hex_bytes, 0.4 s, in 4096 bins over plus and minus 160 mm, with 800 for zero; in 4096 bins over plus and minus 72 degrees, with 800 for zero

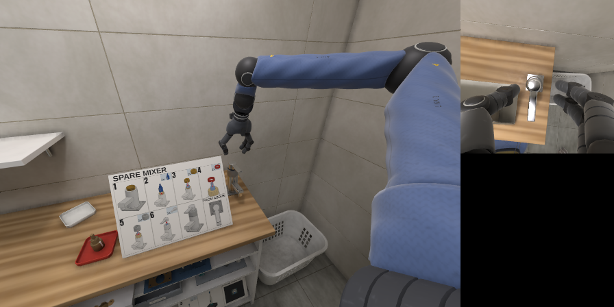R 21 362 705, -12 95 27, 92 0 38, 65, tips 0 -45 177, 15 43 178, -15 43 178. Base. Camera 615, 0 48 88, 100 0 0

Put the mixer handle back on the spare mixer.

7AD8FB50480080080091D800800800800800800800800800800800800
